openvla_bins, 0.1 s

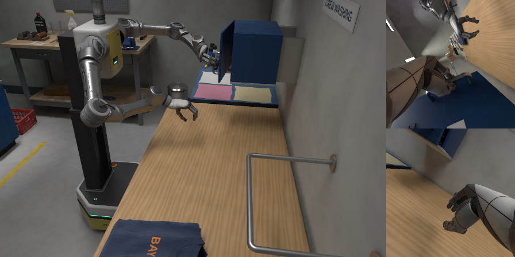R -21 -59 1629, 37 75 55, 93 -30 -22, 36, tips 14 25 134, 25 77 136, 6 77 135, -11 77 132. L 133 -362 1685, 80 50 -33, 55 -42 72, 0, tips 19 -50 132, 27 -56 135, 6 -51 133, -11 -51 131. Base. Camera 1749, 1 -86 -51

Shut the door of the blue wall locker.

128 128 128 128 128 128 89 128 128 128 128 128 128 128 128 128 128 128 128 128 128 128 128 128 128 0 128 128 128 128 128 128 128 128 128 128 128 128 128 128 128
